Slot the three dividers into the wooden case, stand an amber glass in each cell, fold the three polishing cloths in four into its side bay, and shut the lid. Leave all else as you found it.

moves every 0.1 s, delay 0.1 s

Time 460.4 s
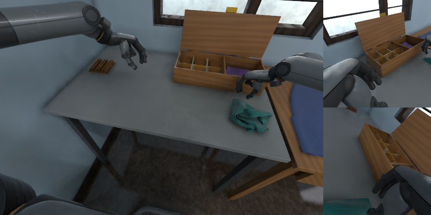C549 R591613367500600500453500588031t517523623i526570625m506570624r487540567e618542261 L475577375541588476449500414036t517479623i526427625m506427625r487459566e392528292 E512549

R501517497501500500500
R501517497
R501515497e500503500 L500500500
R501512498e499501503
R500509500
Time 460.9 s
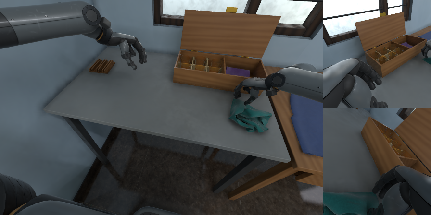C549 R592621366500600500453499588031t517523623i526570625m506570624r487540567e618544261 L475577375541588476449500414036t517479623i526427625m506427625r487459566e392528292 E512549

R500508500
R500508500
R501506500
R501504500
R500502500
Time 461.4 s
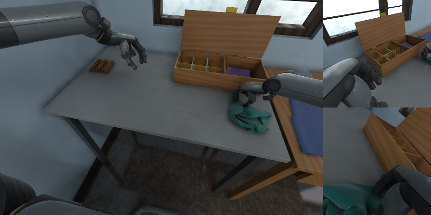C549 R592625366500600501453499588031t517523623i526570625m506570624r487540567e618546262 L475577375541588476449500414036t517479623i526427625m506427625r487459566e392528292 E512549

R500503499t500501500
R500504499
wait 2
R500505500t500501501
Rt500502500i500498500m500498500
Rt500504500
Rt501512498i500494499m500494499r500500497
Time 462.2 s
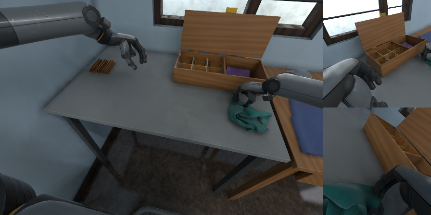C549 R592625366500600501453499588029t517524624i526569625m506569624r487540567e618546263 L476577375541588476449500414036t517479623i526427625m506427625r487459566e392529293 E512549

Rt502518495i499491498m500492497
Rt502518495i499491498m500492497r500500497
Ri499493499m500494499r500500497
Rt500503500i500497500m500498500r500500497
Ri500498500m500498500r500500497
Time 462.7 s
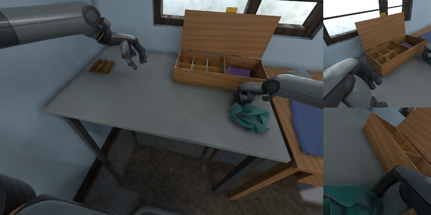C549 R592626366500600501453499588001t518542619i525559623m506560622r487540562e618546263 L475577375541588476449500414036t517479623i526427625m506427625r487459566e392529292 E512549

R500504499r500500497
Rt500502500i500497500m500497500
Rr500501497
Rt500505499i500496500m500497500
Rt501510496i499494498m500495498
Rt501513495i499492497m500493497r500501499
